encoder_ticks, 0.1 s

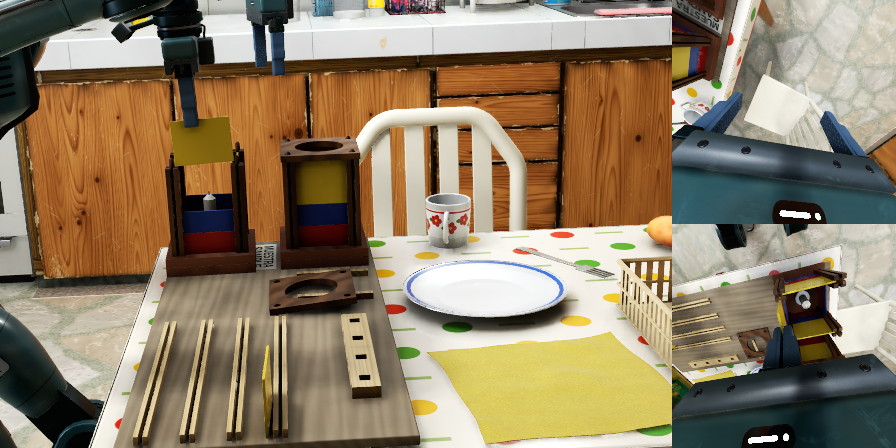R joints 108 9 -93 100 -76 87 -91, 373 44 249, 5 0 -100, -3 100 0, 1. L joints 111 60 -99 87 -80 99 -138, 487 371 279, 1 0 -100, -26 97 0, 110. Torso joints 347. Base. Camera 515 -1469 532, 4 96 -29, 100 -5 -3
3276,2146,993,3185,1189,3038,1013,1,3315,2727,917,3033,1137,3178,478,110,347,0,0,2048

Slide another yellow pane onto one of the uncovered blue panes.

3272,2147,989,3188,1184,3033,1015,0,3315,2727,917,3033,1137,3178,478,110,347,0,0,2048
